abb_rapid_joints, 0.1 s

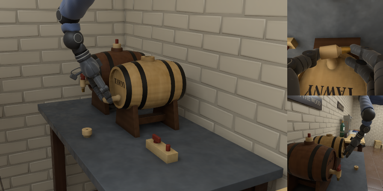R joints 100 -21 -116 104 -73 -23 114, 554 322 153, 47 4 -88, -20 98 -6, 52, tips 0 -38 176, 15 39 178, -15 34 178. Torso joints 742. Camera 512 -1017 521, 14 96 -26, 99 -14 1
MoveAbsJ [99.7,-21.1,-116.4,104.3,-73.0,-22.8,114.2], vmax, fine, tool0;
g_MoveTo 51.7;
Set_thumb [0.0,-37.8,176.3];
Set_index [15.2,39.3,178.2];
Set_middle [-15.2,33.6,177.7];
Set_torso [742.1];

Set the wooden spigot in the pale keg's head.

MoveAbsJ [99.7,-21.2,-116.5,104.2,-73.0,-22.9,114.3], vmax, fine, tool0;
g_MoveTo 36.9;
Set_thumb [0.0,-35.4,176.4];
Set_index [15.2,34.2,178.2];
Set_middle [-15.2,34.5,177.7];
